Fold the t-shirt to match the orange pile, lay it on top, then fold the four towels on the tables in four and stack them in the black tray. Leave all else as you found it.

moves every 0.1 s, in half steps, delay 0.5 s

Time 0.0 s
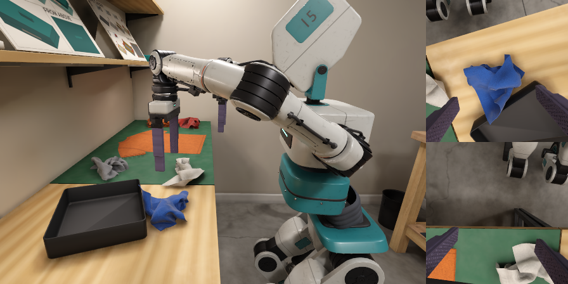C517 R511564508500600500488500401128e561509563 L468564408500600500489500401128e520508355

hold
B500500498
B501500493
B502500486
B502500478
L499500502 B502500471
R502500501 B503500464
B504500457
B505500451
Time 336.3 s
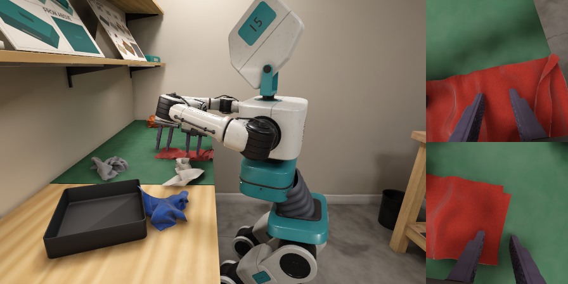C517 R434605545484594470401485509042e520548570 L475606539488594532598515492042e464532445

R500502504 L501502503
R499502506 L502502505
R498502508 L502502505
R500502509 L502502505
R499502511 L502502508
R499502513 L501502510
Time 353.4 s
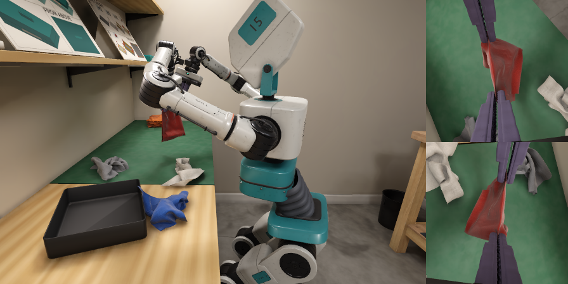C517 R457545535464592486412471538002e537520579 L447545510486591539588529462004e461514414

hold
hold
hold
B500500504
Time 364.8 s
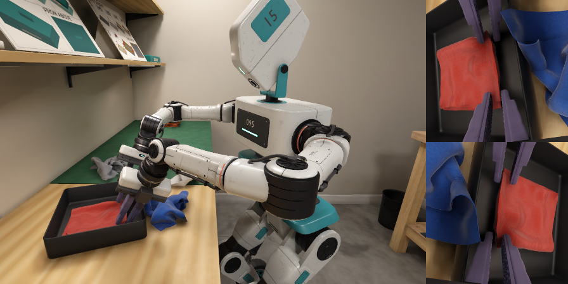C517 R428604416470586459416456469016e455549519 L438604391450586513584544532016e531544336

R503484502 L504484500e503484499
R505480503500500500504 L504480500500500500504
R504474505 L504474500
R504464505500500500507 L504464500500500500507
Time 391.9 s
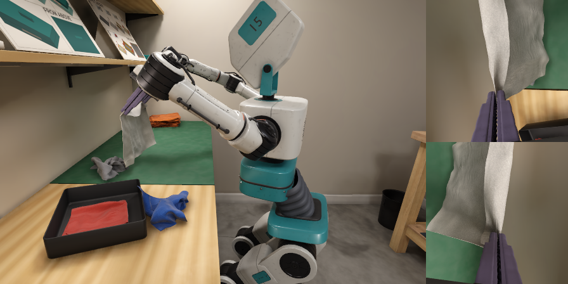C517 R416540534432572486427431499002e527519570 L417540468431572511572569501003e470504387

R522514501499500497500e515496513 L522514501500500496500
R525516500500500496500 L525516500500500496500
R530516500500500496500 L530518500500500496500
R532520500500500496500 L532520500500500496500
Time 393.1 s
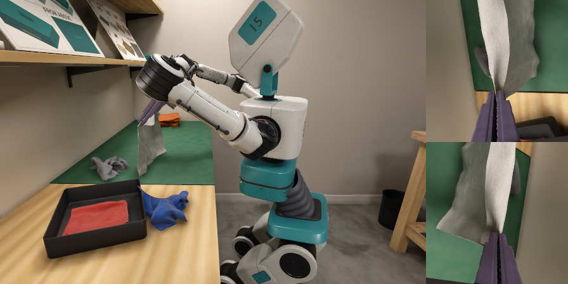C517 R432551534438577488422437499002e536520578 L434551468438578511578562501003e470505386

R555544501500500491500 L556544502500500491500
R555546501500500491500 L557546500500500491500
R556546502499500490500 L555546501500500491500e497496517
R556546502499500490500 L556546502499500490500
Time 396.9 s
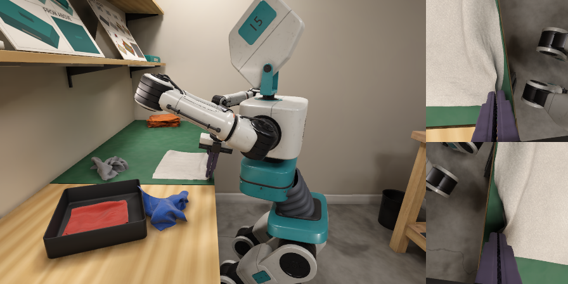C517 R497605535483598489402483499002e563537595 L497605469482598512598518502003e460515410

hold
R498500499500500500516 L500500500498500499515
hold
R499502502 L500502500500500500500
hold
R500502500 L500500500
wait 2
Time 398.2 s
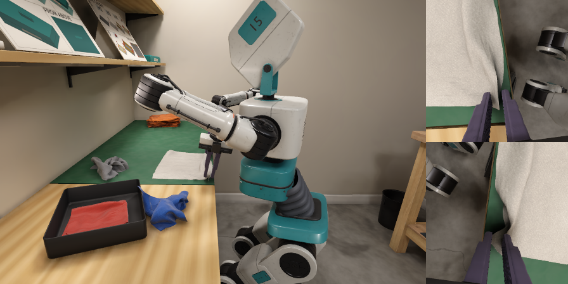C517 R497605535483598489401483499018e562537595 L497605469483598512598517502018e460515410

R498482499501500498511 L497482501499500497511
R487488502501500494500 L486488501498502495500
R472494505503502490514 L466494504496502491517
R453496506504504489500 L445498504493502487500
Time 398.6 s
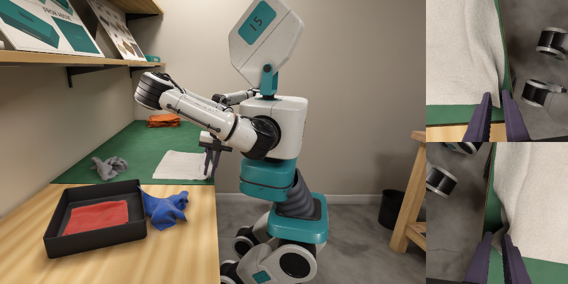C517 R496603535482598489402482499018e563536595 L497603469482598512598518502018e460514409

R441498508503504486506 L431498505492504486523
R438500509504504484500 L428498506493504487500
R443500507505502487500 L433500506495502488500
R453502506505502491500 L447502505497502489500e498514487
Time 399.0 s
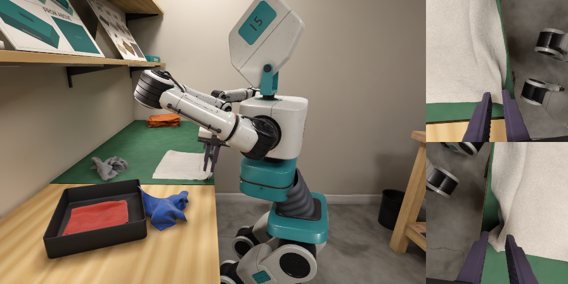C517 R496599535483598489401483499029e560535594 L497599469484598511599516501018e461514405

R468506505503502495500 L465508501
R478514502e482496488 L477514501498500499500
R484522500e490502494 L484520500
R488524500 L488524500
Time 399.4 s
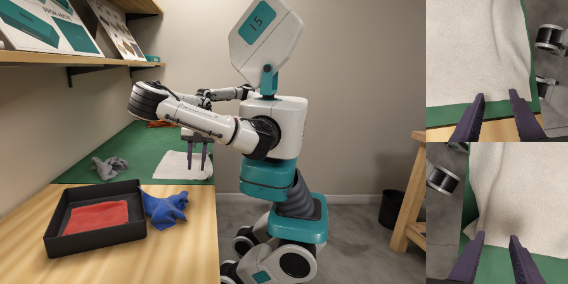C517 R483599537495600492400495502041e546533588 L482598471495600506600505498041e459520397

R493522501 L494524499
R497516498 L498516499
L500506500
R500502500
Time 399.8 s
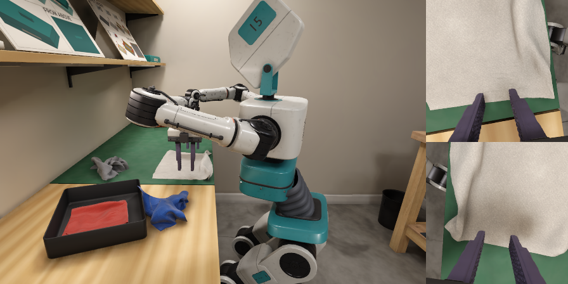C517 R475600538500600494400500502041e538532583 L474600471501600504600500497041e458523395

hold
hold
R500502500 L500504500
R502508501 L499510502
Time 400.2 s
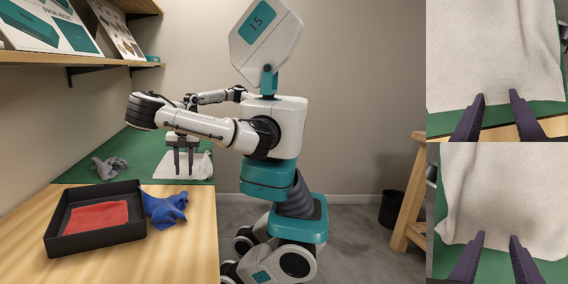C517 R474605538500600494400500503041e536534583 L472604471500600504600500497041e457525395

R502514501 L499514502502502501500
R502514501503502499500 L500516500
R502510501 L501512498
R502504501500500500500
R500500500
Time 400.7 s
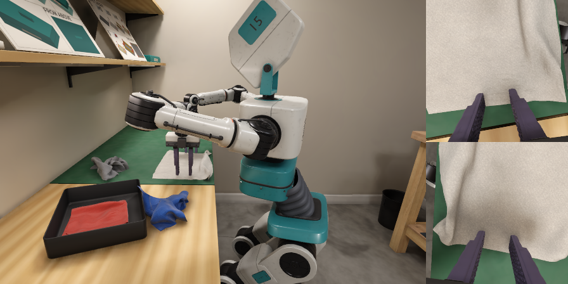C517 R473605538500600494400500502041e536534583 L472605471500600504600500497041e457526395

hold
hold
R500500500
hold
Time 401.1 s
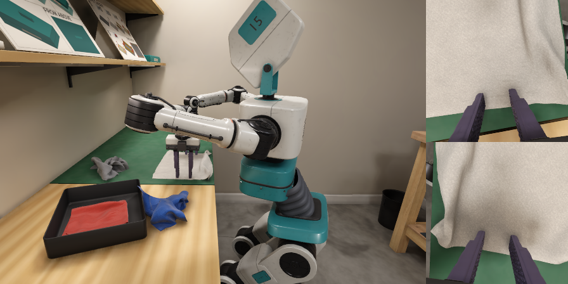C517 R474608538500600496400500503041e536535583 L472608471500600505600500497041e457527395

R500502500 L499504502
R500504500 L499506502
R500506500 L499510502
hold
hold
R500506500500500500494 L499508502500500500494
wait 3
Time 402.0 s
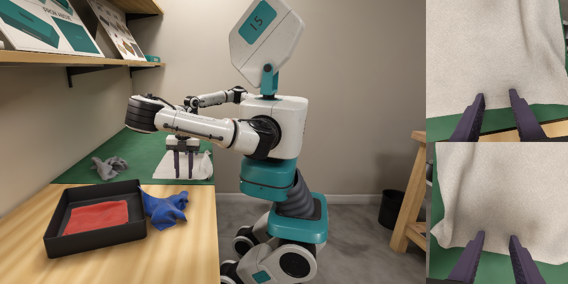C517 R474608538500600495400500503041e536535583 L472608471500600505600500497041e457527396

L500506500
hold
R500504500498500499495 L499508502502500501495
hold
R500506500500500500494 L497508501500500500494
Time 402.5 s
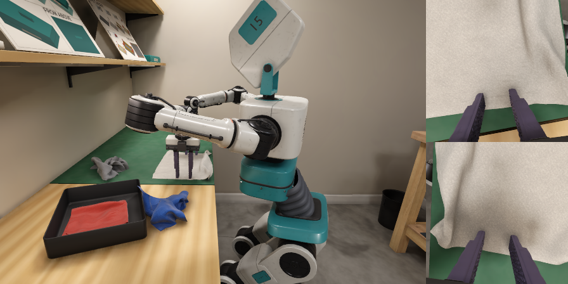C517 R474608538499600496400500503041e536535583 L472608471500600504600500496036e457527396

L497506501
R500504500500500500495 L498506499502498501494
hold
R500506500500500500494 L500508500500500500495
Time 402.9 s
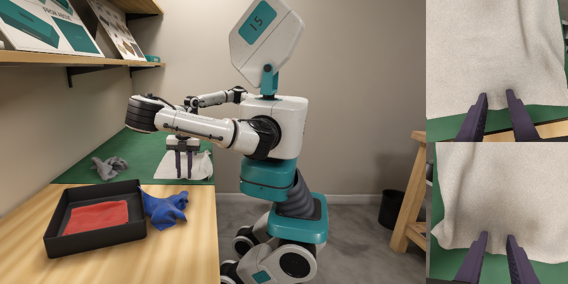C517 R474608538500600495400500503031e536535583 L472608471500600505600500496032e457527396

hold
R500506500498500499496 L498508499500500500494
hold
R500506500500500500494 L498506499500500500494
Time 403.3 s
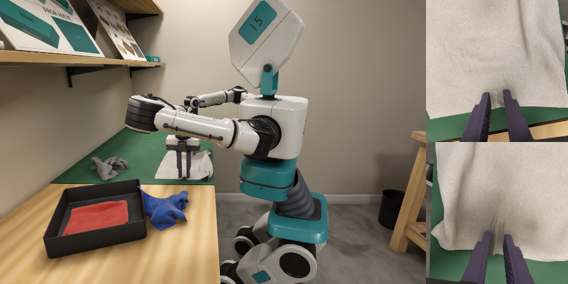C517 R474608538499600495400500503022e536535583 L472608471500600505600500497021e457527396

R500506500500500500494 L498506499500500500494
L500508500
R500506500500500500495
hold
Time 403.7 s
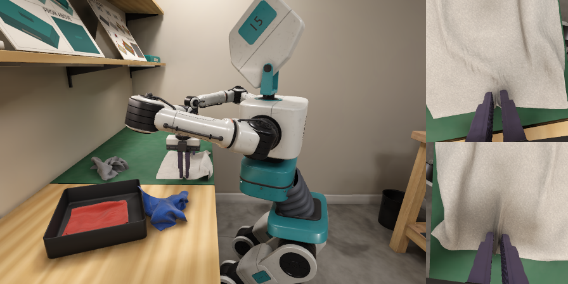C517 R474608538499600495400500503013e536535583 L472608471500600505600500497012e457527396

hold
hold
hold
L500510500
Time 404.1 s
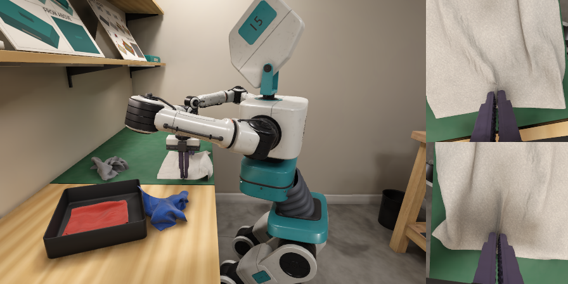C517 R474608538499600495400499503004e536535583 L472608471500600506600500497005e457527395

hold
L500508500
hold
R499508502
hold
R499506502
hold
L500510500
hold
L501508498
hold
R499508502
hold
R499506502 L500510500
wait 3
L501508498
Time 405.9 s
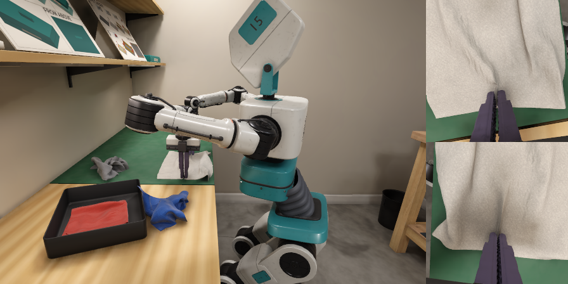C517 R474608538499600495400499503002e536535583 L472608471499600505600501497005e457527395

R499508502
hold
R499506502
L500510500
hold
hold
L500508500
R499508502
hold
R499506502
L500510500
hold
hold
R499508502 L500508500
hold
hold
R499506502
L500510500
hold
hold
L500508500
R499508502
hold
hold
R499506502 L500510500
hold
hold
L500508500
R499508502
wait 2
R499500502 L500502500
R499494502498500499500 L500496500
R499486502 L501486498
R499478502 L499478497
R497474501 L498476499501500498495
R497472501498498499500 L497472501
R497468501 L496468500
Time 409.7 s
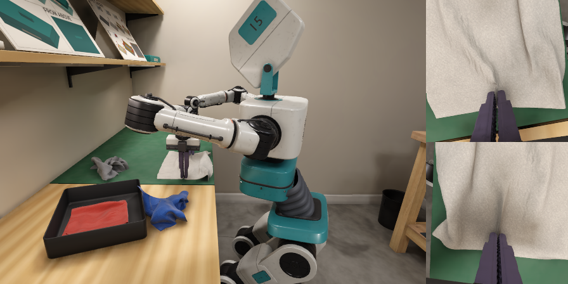C517 R474608538499600495400499503002e536535583 L472608472500600505600501497005e457527395

R497466501498500499500 L496466500502500501500
R496464500 L496464500
R493460501499500502500 L496460500
R488456500499498506500 L491456500500498504500
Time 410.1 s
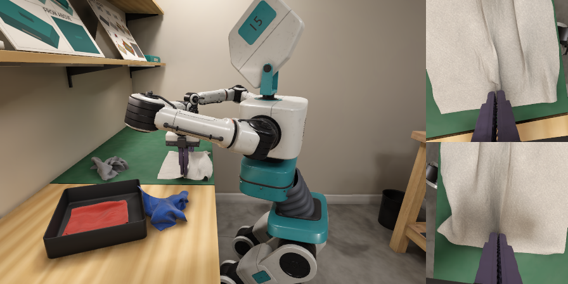C517 R474603538500600494400500503002e537534583 L472603471501600506600500497003e457526394

R484452500500498509500 L487452499500498512500
R478448499501498510500 L482448499499498513500
R471446498500498512500 L478446499500498512500e514468499
R466450499500496512500 L473450499499498511500
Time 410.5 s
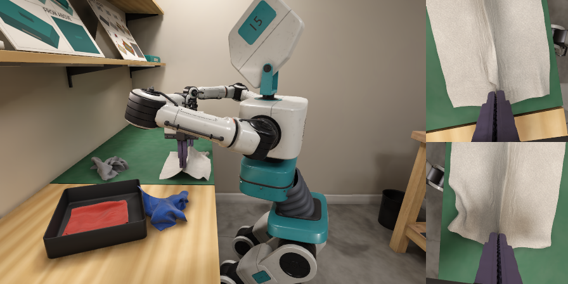C517 R473595538500600493400500503002e537531583 L471595471500600507600500497002e459523393

R465454501500498512500 L470454500500498512500
R462460499499498513500 L469460501499498513500
R460466498501496514500 L466466499499496513500
R456472501501496514500e494486490 L463470500499496513500
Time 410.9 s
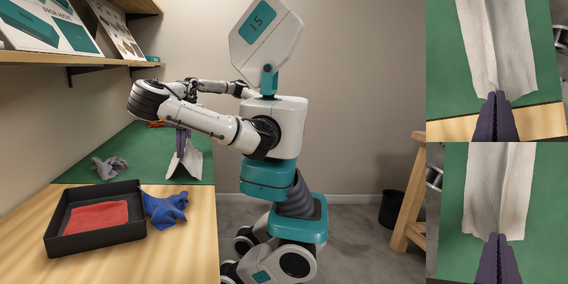C517 R469584538493600493400493501002e537527582 L468584471493599507600508498002e460518392

R453474499499498513500 L462474499499498513500
R453476499499498513500 L459478500499498513500
R453480499499498513500 L459482500499496513500
R454484500499498513500 L459484500500498512500
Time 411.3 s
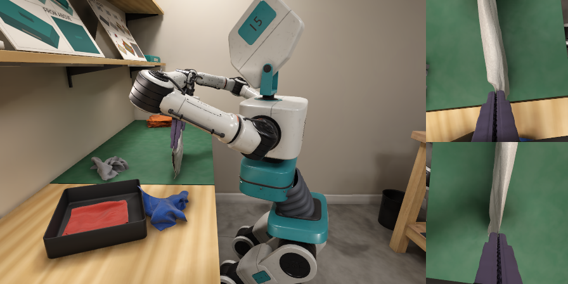C517 R461574538484598493401484499002e536524580 L461574471484598506599516500002e463513392

R456488501500498512500 L462486499500498512500
R460490498500498509500 L466488499501498510500
R467492498501498507500 L470492500501498507500
R480496498 L482496499500498504500
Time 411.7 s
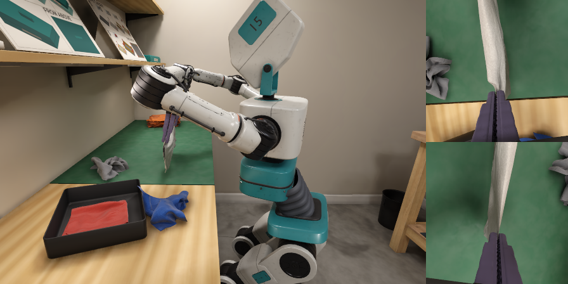C517 R451569538475596492403475497002e533522577 L453569471474596506597526502002e464511392

hold
R499500502499500502500
hold
hold
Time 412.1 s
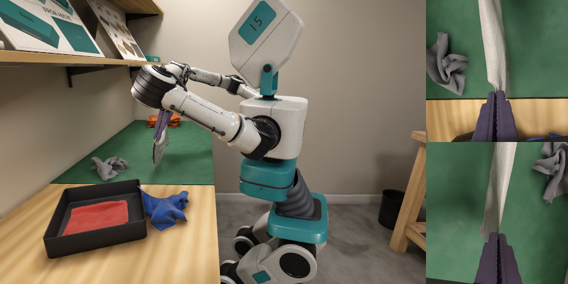C517 R443566538469595491405469496002e530522574 L446566471468594506595532504002e464510392

hold
hold
hold
hold
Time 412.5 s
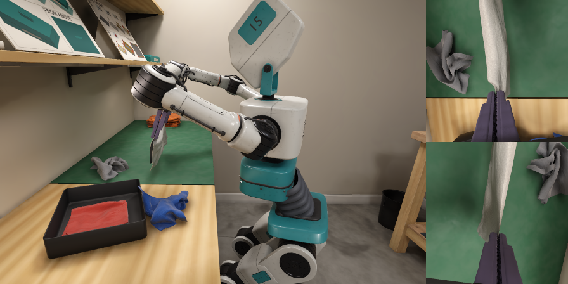C517 R440566538467594491406466495002e529522573 L443566471466594505594534504002e464510392

hold
hold
hold
hold
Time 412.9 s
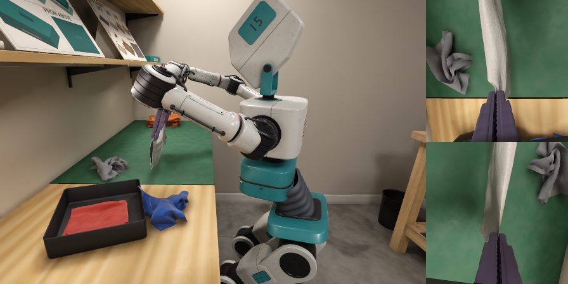C517 R440566538467594491406466495002e529522573 L443566471466594505594534504002e464510392

hold
hold
hold
hold
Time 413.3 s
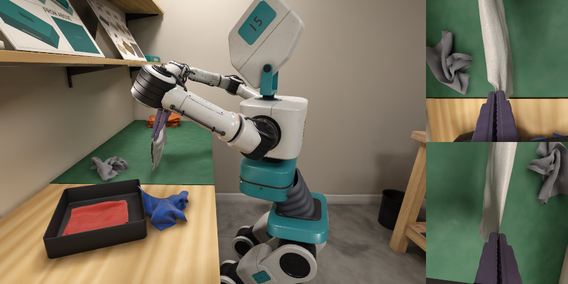C517 R440566538467594491406466495002e529522573 L443566471466594505594534504002e464510392

hold
hold
hold
hold
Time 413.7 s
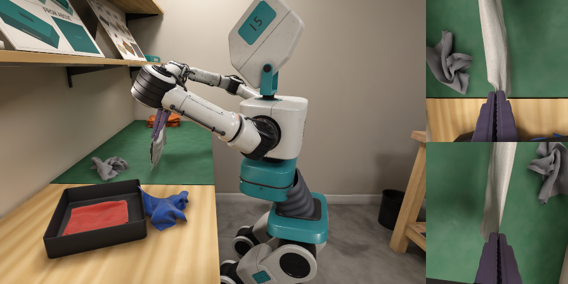C517 R440566538467594491406466495002e529522573 L443566471466594505594534504002e464510392

hold
hold
hold
hold
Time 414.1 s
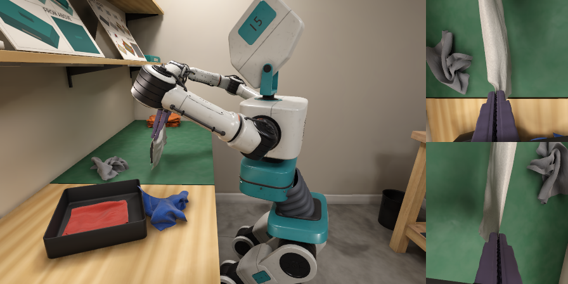C517 R440566538467594491406466495002e529522573 L443566471466594505594534504002e464510392

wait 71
R502504501 L500504500
R503508499 L502510501
R504514500499500502500 L503514499499502502500
R504516500 L504514500e501498498
R507518499500500504500 L509518500501500503500e501498498
R512520500 L511520501
R518524501500500504500 L516526500500500504500
R522528501498500503500 L521528500500500504500
R531532501500500504500 L531532501500500504500
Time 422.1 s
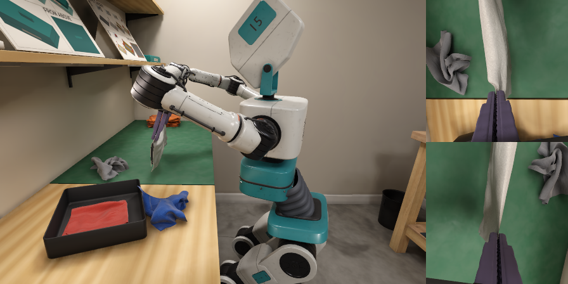C517 R441568538466594491406466495002e529523574 L444568471465594505594534504002e464511392

R538536501500500504500 L538536501499500506500
R544538499499500506500 L544538499499500506500
R546540500499500506500 L546538500500500504500
R547540501 L547540501500500504500
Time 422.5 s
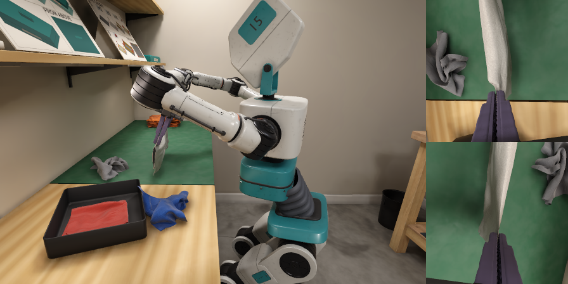C517 R443572538464593491407463496002e533525578 L446572471463593505593536504002e464511392

R547540501498500503500 L548540500500500504500
R548540500500500504500e545514523 L550540501500500504500e499494538
R550538501500500504500e544512520 L550538501e500494541
R547534501 L547536501501500503500
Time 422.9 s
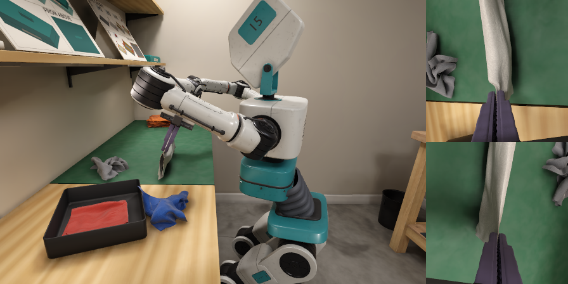C517 R450579538460591491408460496002e541529585 L453579471460591505591540504002e463511395

R547536501499500502500 L546536500501500503500
R546534500501500503500 L546534500
R544532499 L546530500499500502500
R538528501499500502500 L538528501498500503500
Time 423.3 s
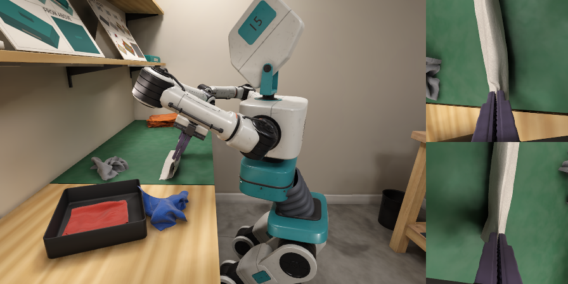C517 R461589538456589491410456496002e550533590 L465589471456590505590544504002e462511402

R536526502499500502500 L534524501
R530520500 L530520500
R523516499 L523518499502500501500
R518516501500500500500 L518516501
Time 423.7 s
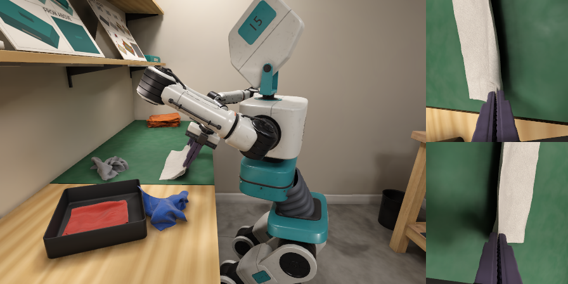C517 R471595538454588491411454496002e559537594 L474596471454589505589546504002e462511412

R513514501 L513512501
R511510501 L512510500
R509508500 L509508500
L504504500
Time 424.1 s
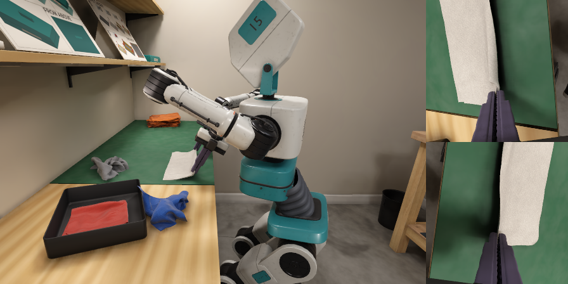C517 R480602538453588490412452496002e567540596 L483602471452588505588547503002e463512423

hold
hold
hold
R500500500500500500512
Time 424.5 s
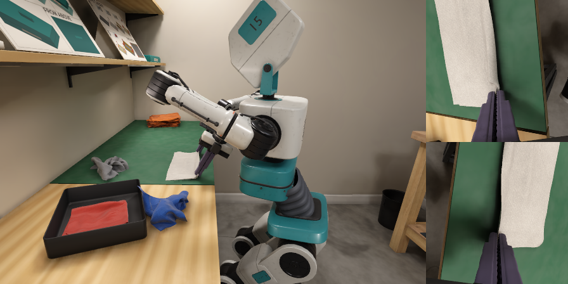C517 R483605538453588490412452496002e569542596 L486605471452588505588548504002e463514428

hold
hold
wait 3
R503496499
R506490501
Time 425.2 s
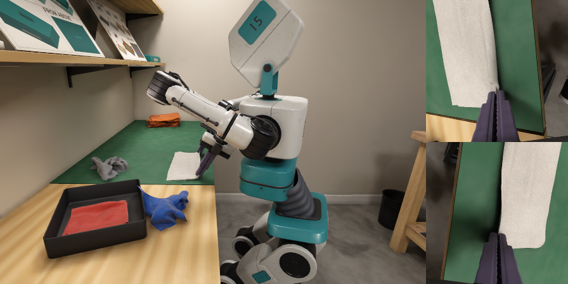C517 R483605538453588490412452496002e570542596 L486605471452588505588548504002e463514429

R510484503
R510482503
R508482502
R504484500
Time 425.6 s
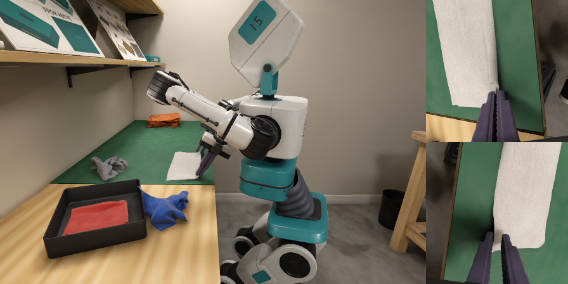C517 R483605538453588490412452496014e570542596 L486605471452588505588548504002e463514429

R497488498502500492500
R489492496504500481500
R480494495504500477500e431470484
R475496495505502475500
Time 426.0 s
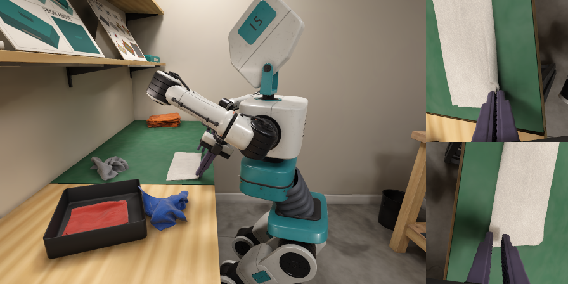C517 R485603539453588490412452497014e572541596 L486605471452588505588548504002e463514428

R472502493506502473500
R470510492505500471500
R477518496505500475500
R487520499504500481500
